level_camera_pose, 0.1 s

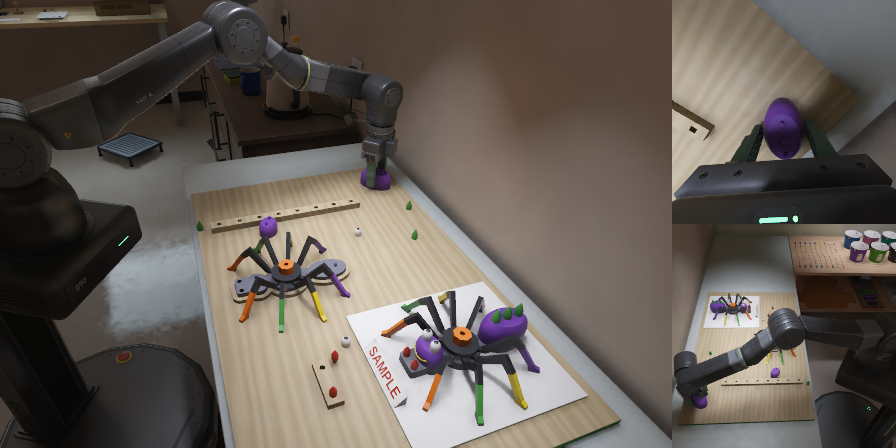R 120 563 1023, 0 100 0, 46 0 89, 60. Base. Camera 1399, 1 57 82, 100 -2 0
R530641506500600500546500589060 B500500500

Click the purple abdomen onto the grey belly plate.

R530641506500600500546500589043
